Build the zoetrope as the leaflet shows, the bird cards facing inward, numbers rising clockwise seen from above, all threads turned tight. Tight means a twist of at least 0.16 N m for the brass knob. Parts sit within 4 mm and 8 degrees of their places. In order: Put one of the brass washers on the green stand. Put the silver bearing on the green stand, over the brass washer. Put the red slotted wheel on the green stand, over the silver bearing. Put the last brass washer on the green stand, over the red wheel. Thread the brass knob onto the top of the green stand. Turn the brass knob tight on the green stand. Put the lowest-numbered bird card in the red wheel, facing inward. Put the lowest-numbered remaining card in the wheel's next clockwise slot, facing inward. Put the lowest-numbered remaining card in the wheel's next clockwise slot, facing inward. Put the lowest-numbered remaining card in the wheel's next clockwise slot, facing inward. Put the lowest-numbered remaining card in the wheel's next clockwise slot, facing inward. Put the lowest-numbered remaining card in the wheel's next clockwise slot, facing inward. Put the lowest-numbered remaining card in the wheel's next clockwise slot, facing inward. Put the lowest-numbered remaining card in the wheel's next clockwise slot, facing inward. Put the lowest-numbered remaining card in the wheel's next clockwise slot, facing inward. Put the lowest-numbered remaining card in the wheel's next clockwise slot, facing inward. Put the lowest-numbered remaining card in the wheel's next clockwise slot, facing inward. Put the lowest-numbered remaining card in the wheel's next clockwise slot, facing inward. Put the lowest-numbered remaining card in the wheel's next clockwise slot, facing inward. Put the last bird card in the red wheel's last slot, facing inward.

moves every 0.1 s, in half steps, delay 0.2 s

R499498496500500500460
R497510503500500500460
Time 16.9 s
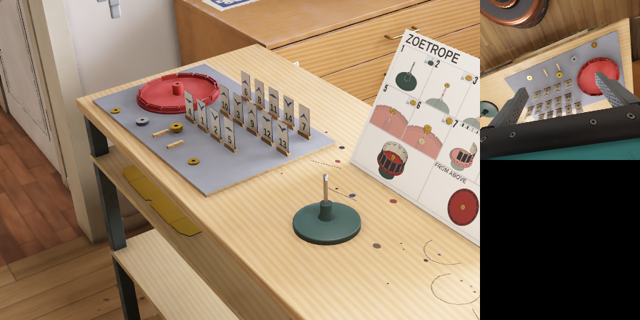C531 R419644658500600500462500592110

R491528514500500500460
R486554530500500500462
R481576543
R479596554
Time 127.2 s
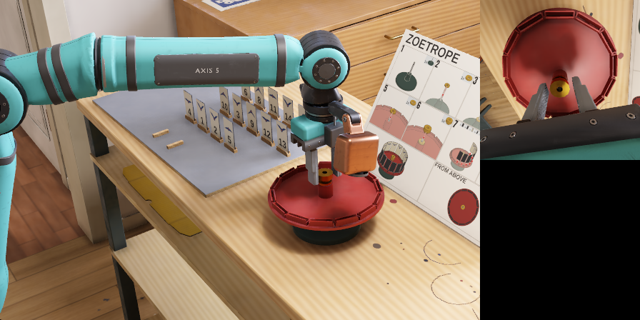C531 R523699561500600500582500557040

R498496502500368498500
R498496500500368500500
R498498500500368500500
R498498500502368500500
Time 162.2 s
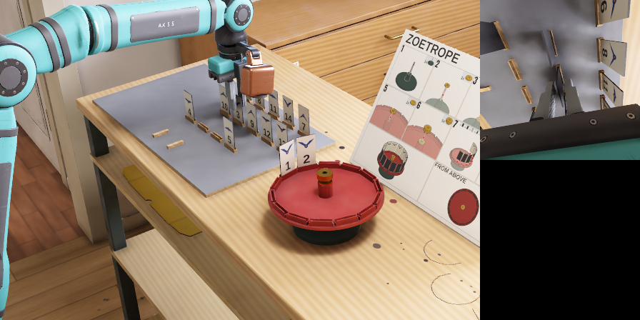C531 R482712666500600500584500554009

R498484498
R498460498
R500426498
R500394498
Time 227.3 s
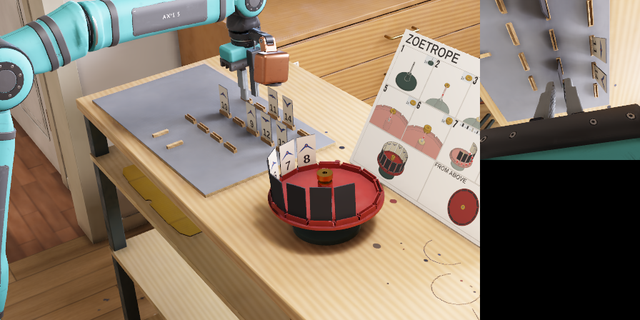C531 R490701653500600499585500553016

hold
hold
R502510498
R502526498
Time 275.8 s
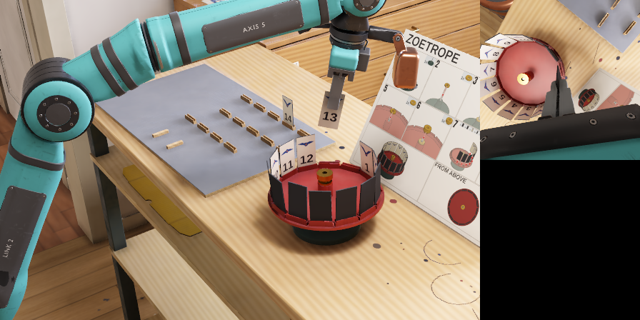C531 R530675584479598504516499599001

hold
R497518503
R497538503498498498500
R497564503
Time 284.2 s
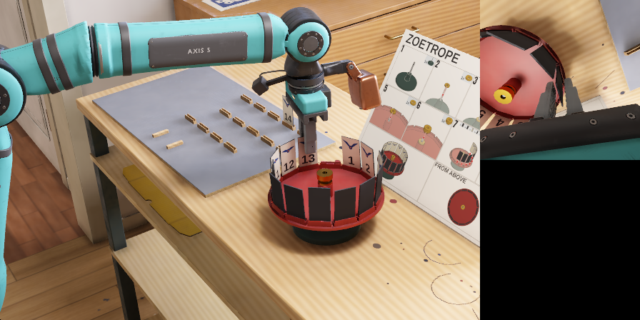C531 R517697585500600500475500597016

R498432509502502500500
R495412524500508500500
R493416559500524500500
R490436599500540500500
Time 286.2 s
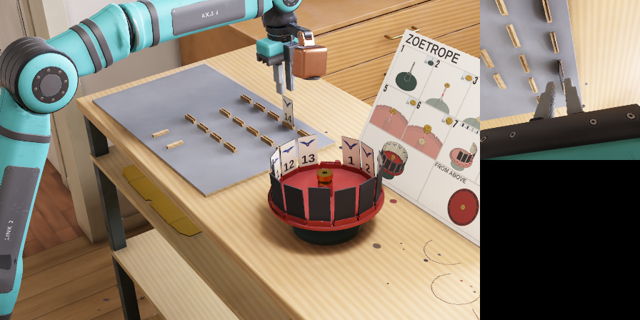C531 R510701658501600499584500554016

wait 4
R501496496
hold
R499498496
hold
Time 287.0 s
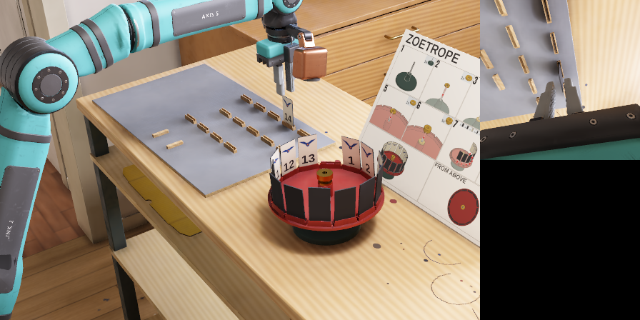C531 R510701658501600500584500555016

hold
hold
R500510498
R500526498500502502500
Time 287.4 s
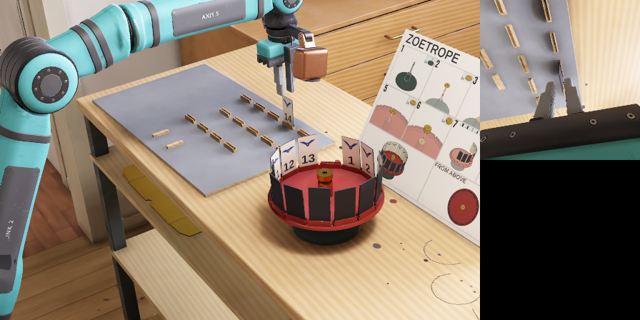C531 R510701658501600500584500554016

R500540498
R500542498
R498536498
R497528497
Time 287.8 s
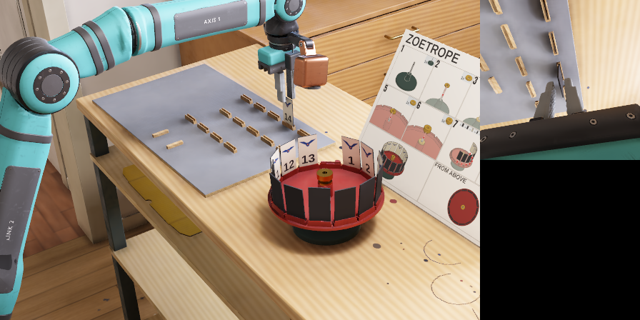C531 R511707658500600500584500554016

R498516498
hold
hold
hold
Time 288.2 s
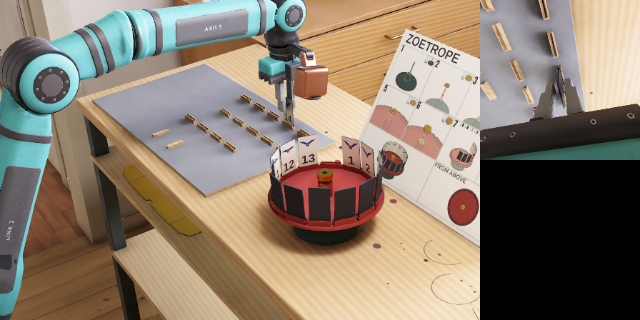C531 R510712658500600500584500554016

R500496498500500500484
hold
hold
hold
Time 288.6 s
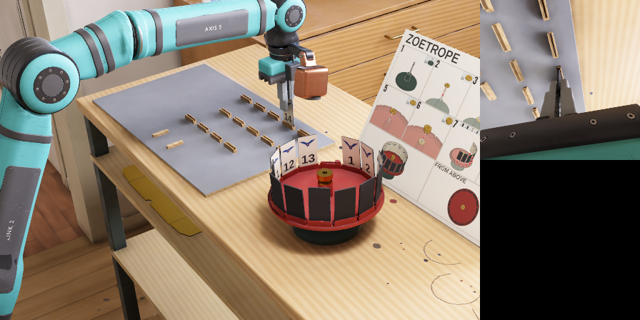C531 R510712658500600500584500554005

R497494497
R497474497
R497448497
R498412498
R501390494
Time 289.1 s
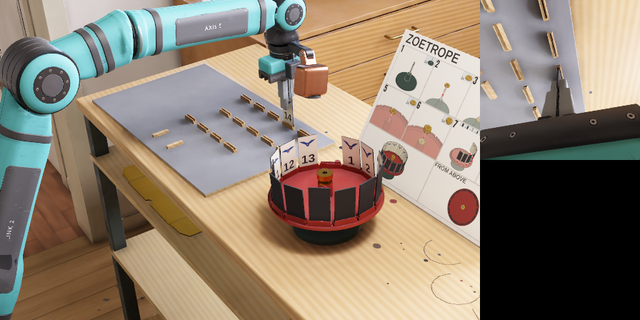C531 R510710658500600500584500554002

R506380474502492502500
R512386446503484503500
R522414407503472505500
R528444379504462507500
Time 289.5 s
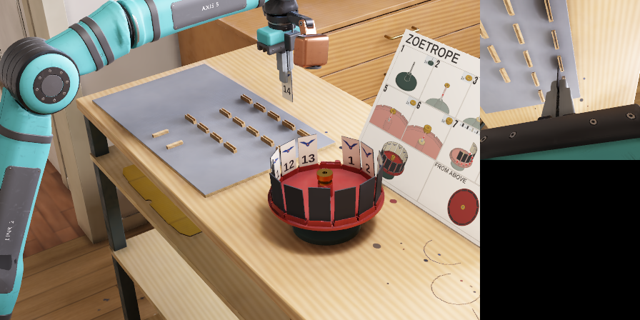C531 R511691656499600500583500556001

R534466359504454509500
R533474355505448511500
R532476353503446512500
R532478353503444512500
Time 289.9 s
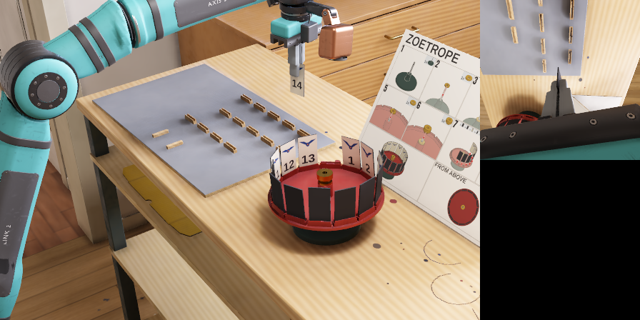C531 R517681635494600502567502574001

R532478353501446512500
R533478355501450512500
R529480366498458511500
R526484381498466509500
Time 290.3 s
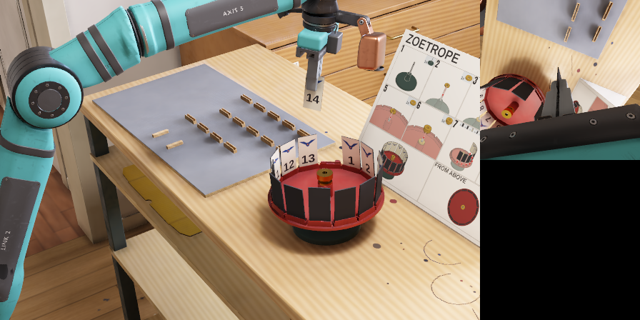C531 R523677609486599501538505592001

R520488407497478505500
R516494433498488502500
R508496461
hold
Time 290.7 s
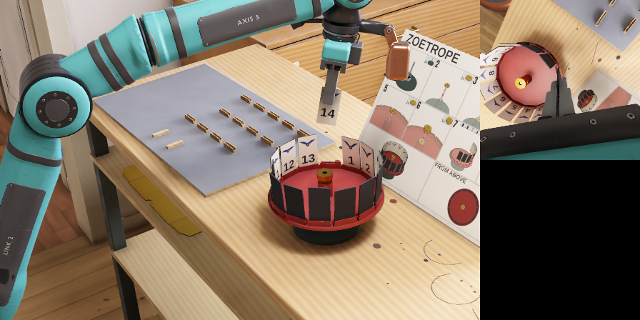C531 R528675588482598497519506598001

hold
hold
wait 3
R497496503
hold
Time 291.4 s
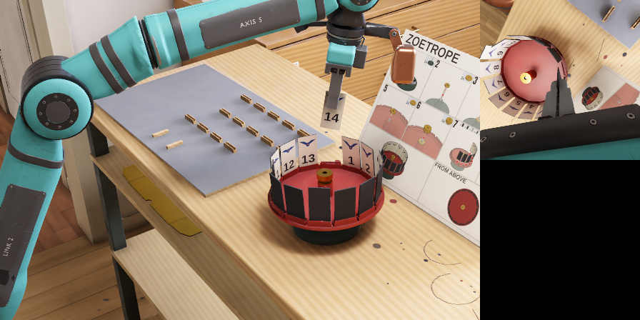C531 R529675585481598497518507598001

hold
R496498501
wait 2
R496516501
R496538501
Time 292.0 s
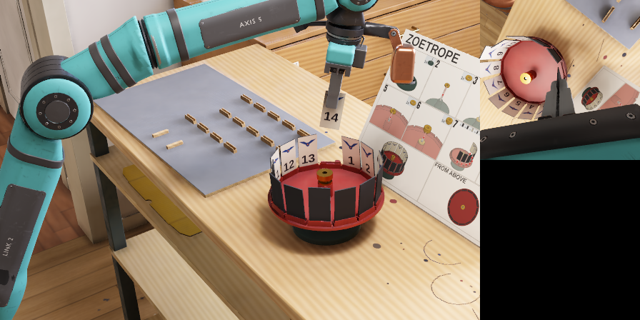C531 R529675585481598497518507598001

R496562501
R496572501
R498566500
R498550500
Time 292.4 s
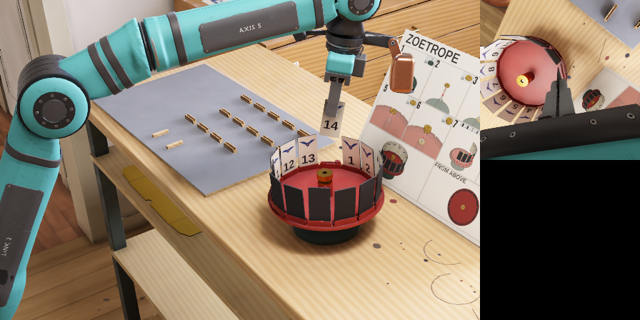C531 R529681585481598497518507598001

R498530500
R498514500
hold
hold
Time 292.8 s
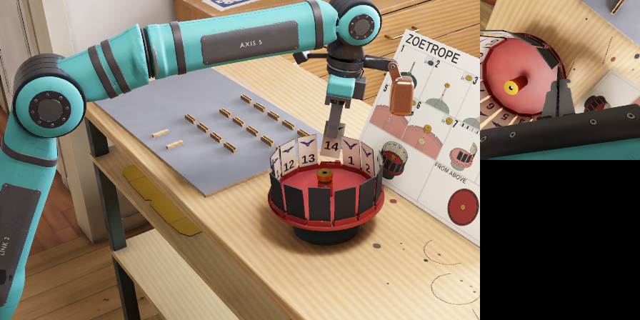C531 R529691586481598497518507598001

hold
R496504501
R496510501498498498500
R496516501
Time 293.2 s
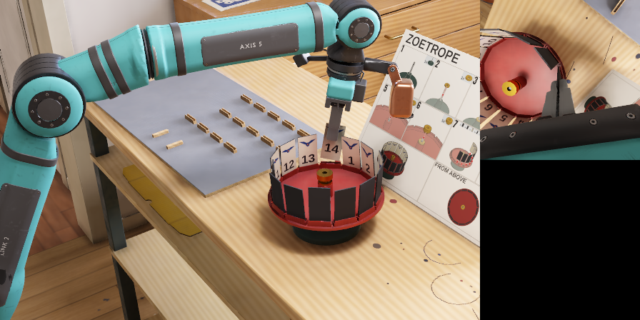C531 R529692586481598497518507598001

R498514500
R500510500500502500500
R502504500502506498500
R498502498500506492500
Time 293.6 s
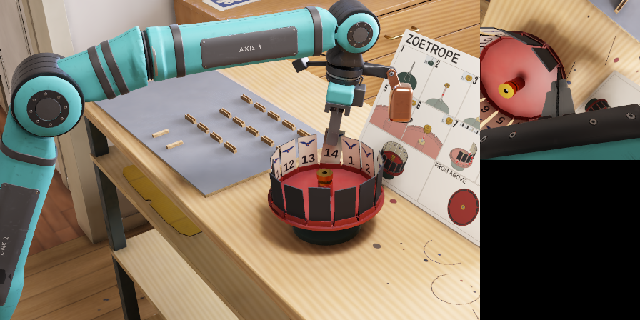C531 R529695586482598496517508598001

R494500499500504482500
R489502498502502473500
R487502497506502470500
R489502496505500478500
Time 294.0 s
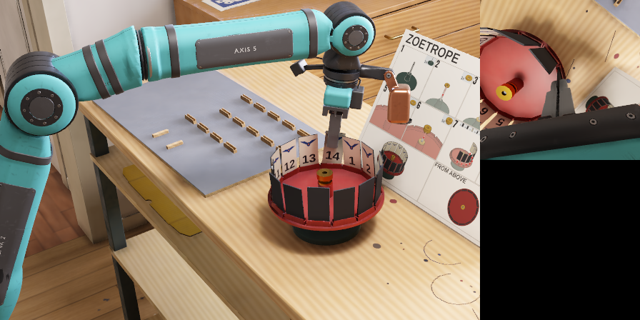C531 R529696585486599496520506598001

R494500499504500489500
hold
hold
hold
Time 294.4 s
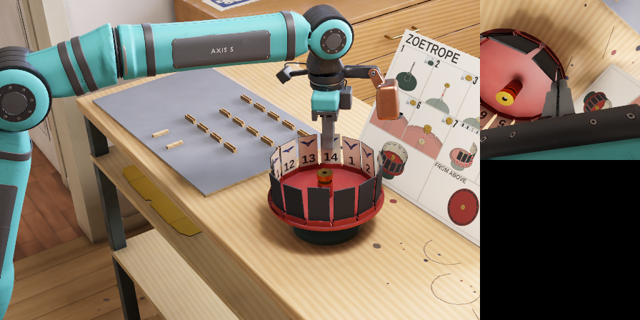C531 R527697585500600500521500598001

R498498498500500500526
hold
hold
hold
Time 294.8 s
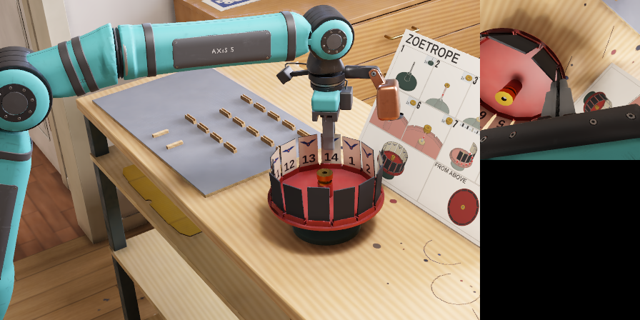C531 R528697585500600500521500598013

R498492500
R498472500
R496446501
R483416498
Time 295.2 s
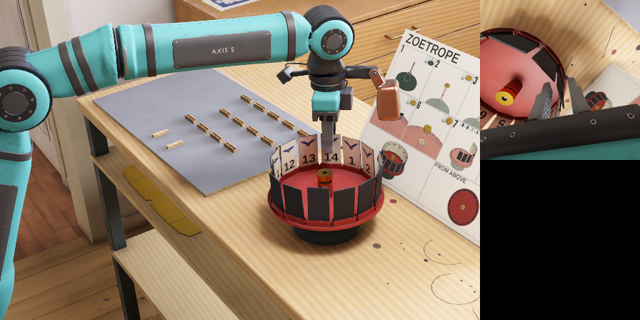C531 R528697585500600500521500598027

R464400494
R423414485
R386442479
R369466474
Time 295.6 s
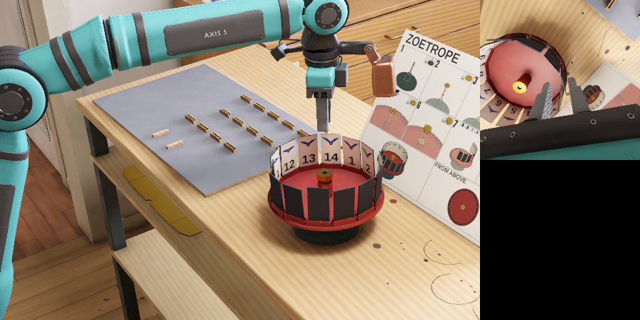C531 R524683584500600500521500598027

R378478476
R403486481
R431492487
R459494493
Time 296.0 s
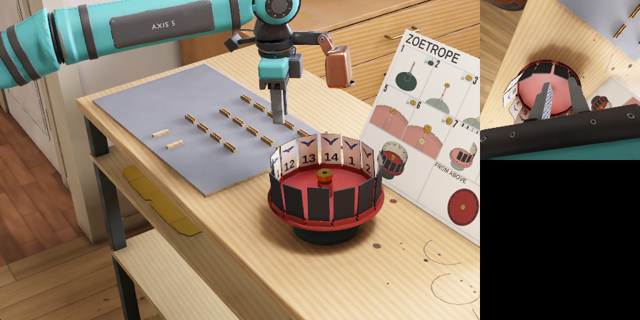C531 R502676579500600500521500598027

hold
hold
hold
hold
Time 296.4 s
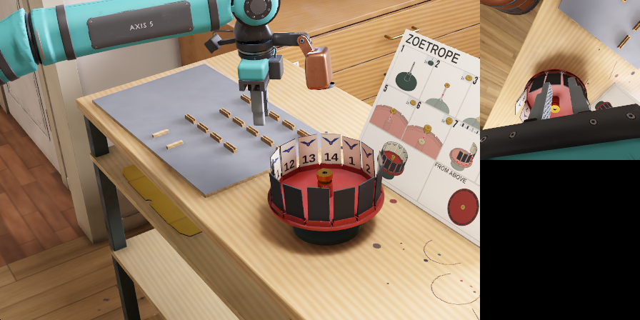C531 R496676578500600500521500598027

hold
hold
hold
hold
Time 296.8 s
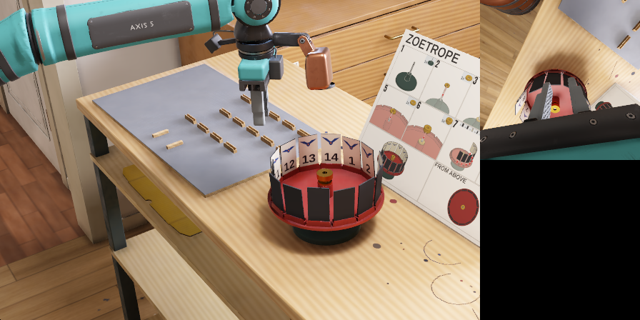C531 R496676578500600500521500598027

hold
hold
hold
hold
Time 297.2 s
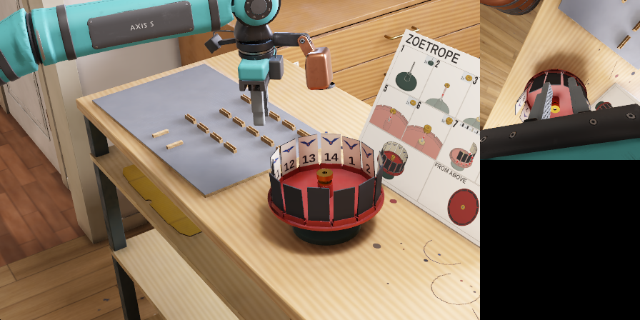C531 R496676578500600500521500598027

done
